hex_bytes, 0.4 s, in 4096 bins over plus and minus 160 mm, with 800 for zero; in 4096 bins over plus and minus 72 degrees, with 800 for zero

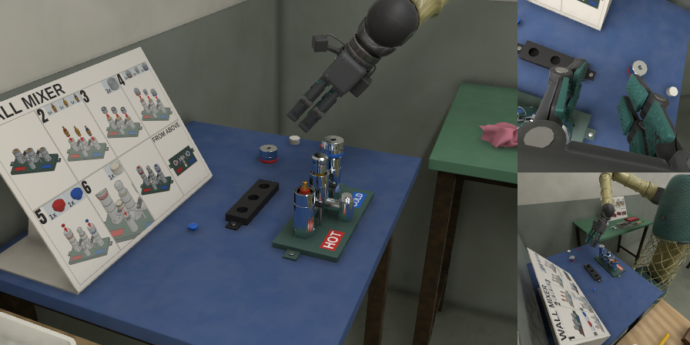R 87 380 1011, -59 78 21, 33 0 94, 51. Camera 1390, -1 45 89, 100 1 0

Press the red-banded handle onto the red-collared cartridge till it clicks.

90AA7EB9A7C782C84084A
